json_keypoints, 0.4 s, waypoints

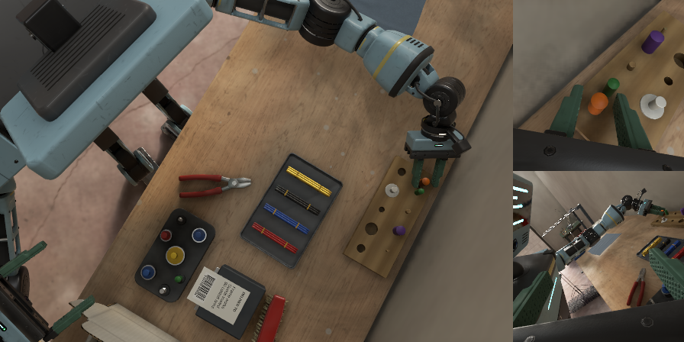R 391 -270 317, 12 99 -7, 91 -14 -39, 110. L 753 370 43, 54 -53 -65, -69 -72 2, 35. Camera 579 -19 1055, -12 13 -99, 71 70 1
{"right": {"points": [376.8, -388.7, 325.8, 331.9, -260.9, 342.7, 450.3, -278.8, 292.1]}, "left": {"points": [688.5, 433.6, 121.4, 734.3, 349.9, 43.6, 772.5, 390.0, 42.7]}}

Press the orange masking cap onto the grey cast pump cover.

{"right": {"points": [376.7, -388.6, 325.8, 331.9, -260.8, 342.7, 450.3, -278.7, 292.1]}, "left": {"points": [688.4, 433.6, 121.6, 746.5, 362.7, 43.4, 760.3, 377.2, 43.1]}}
